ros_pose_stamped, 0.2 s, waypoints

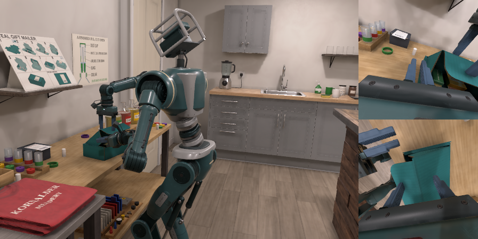R 439 43 167, -1 0 -100, 100 -3 -1, 72. L 406 149 127, 98 4 -19, 6 -99 10, 12. Base. Camera -598 1403 574, 40 -89 -20, -91 -41 4
right_pose: {position: {x: 0.4388, y: 0.0434, z: 0.1672}, orientation: {x: -0.717, y: -0.697, z: 0.004, w: 0.002}}
right_gripper: {position: 0.0724}
left_pose: {position: {x: 0.4063, y: 0.1495, z: 0.1270}, orientation: {x: 0.769, y: 0.057, z: 0.636, w: 0.019}}
left_gripper: {position: 0.0121}
base: {forward: 0.0000, left: 0.0000, turn_left: 0.000}

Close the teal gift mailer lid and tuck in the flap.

right_pose: {position: {x: 0.4399, y: 0.0434, z: 0.1665}, orientation: {x: -0.716, y: -0.698, z: 0.002, w: 0.000}}
right_gripper: {position: 0.0720}
left_pose: {position: {x: 0.4245, y: 0.1641, z: 0.1268}, orientation: {x: 0.817, y: 0.067, z: 0.565, w: 0.093}}
left_gripper: {position: 0.0003}
base: {forward: 0.0001, left: 0.0000, turn_left: 0.000}
